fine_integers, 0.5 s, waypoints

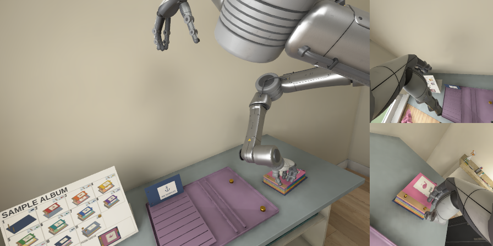R 402 -113 72, -5 -4 -100, -50 -86 6, 27, tips 15 29 134, 25 72 135, 7 72 136, -11 73 131. L 691 75 706, 0 0 -100, -100 0 0, 104, tips 9 10 133, 25 -112 135, 6 -113 135, -11 -113 131. Base. Camera 379 609 690, 51 -77 -38, -86 -48 -18
40249,-11327,7168,29803,-8045,-525,2678,1507,2913,13376,2505,7200,13547,650,7222,13571,-1132,7287,13100,69106,7492,70575,22209,-22204,-35,10370,876,995,13308,2488,-11244,13485,650,-11258,13531,-1132,-11324,13128,0,0,0

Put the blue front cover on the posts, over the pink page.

54821,-6069,12538,31893,-1241,3162,2703,1535,2888,13381,2502,7206,13545,649,7222,13567,-1128,7216,13100,69120,7571,70575,22215,-22210,-21,10370,876,995,13308,2488,-11244,13485,650,-11258,13531,-1132,-11324,13128,5,-3,-3
